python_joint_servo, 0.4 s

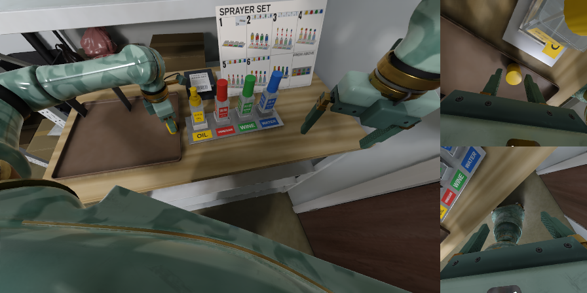R joints 120 43 -95 122 -107 110 -137, 398 -156 201, -1 0 -100, 0 -100 0, 110. L joints 72 64 -70 121 115 -112 48, 416 291 47, -1 -1 -100, -69 -73 1, 47. Torso joints 279. Base. Head 18 60. Camera 154 21 457, 48 15 -87, 31 -95 0
right.servo_j([2.099, 0.748, -1.657, 2.133, -1.874, 1.911, -2.385])
right.gripper.move(0.110)
left.servo_j([1.257, 1.126, -1.214, 2.119, 2.000, -1.950, 0.832])
left.gripper.move(0.047)
torso.move(0.279)
base.move(0.000, 0.000, 0.000)
head.move(0.314, 1.046)

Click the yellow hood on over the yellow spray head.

left.servo_j([1.213, 1.118, -1.217, 2.106, 1.937, -1.907, 0.805])
